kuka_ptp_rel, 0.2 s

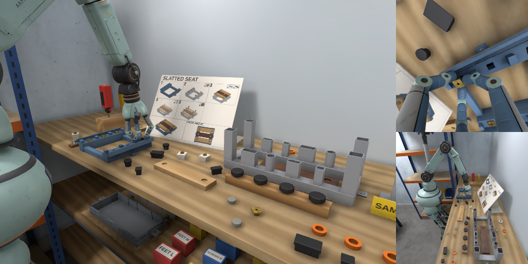R joints -3 33 119 -9 16 -108, 445 19 48, 12 -3 -99, -49 87 -8, 19, tips 0 -21 145, 9 4 141, -19 11 146. Torso joints 307. Base. Camera -107 -726 354, 74 60 -30, 63 -78 -2

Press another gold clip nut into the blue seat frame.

PTP_REL {A1 -0.01, A2 -0.10, A3 0.06, A4 0.00, A5 0.03, A6 0.01}
GRIP(27.7)
SET_thumb({thumb_x 0.0, thumb_y -1.1, thumb_z 0.6})
SET_index({index_x 2.3, index_y 1.4, index_z 1.0})
